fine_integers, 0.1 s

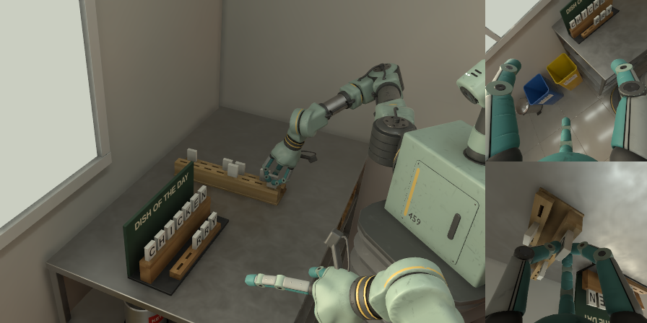R 129 -584 93, 22 -25 -94, 75 66 0, 10, tips 0 -18 146, 10 7 145, -7 6 146. L 490 69 363, 30 -70 -65, -90 -44 5, 142, tips 0 82 147, 71 -41 147, -71 -41 147. Base. Camera 840 519 991, -40 -74 -54, -89 44 6
12928,-58389,9330,11709,25744,-1972,1025,0,-1759,14648,981,681,14513,-741,647,14636,49033,6913,36320,21155,-12927,9419,14210,0,8201,14657,7110,-4103,14653,-7109,-4105,14653,0,0,0

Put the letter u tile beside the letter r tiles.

13137,-58371,10538,11894,25682,-1996,0,0,-1253,14456,693,392,14363,-272,137,14354,49035,6930,36322,21144,-12920,9433,14210,0,8202,14656,7111,-4104,14652,-7110,-4106,14652,-8,5,-1
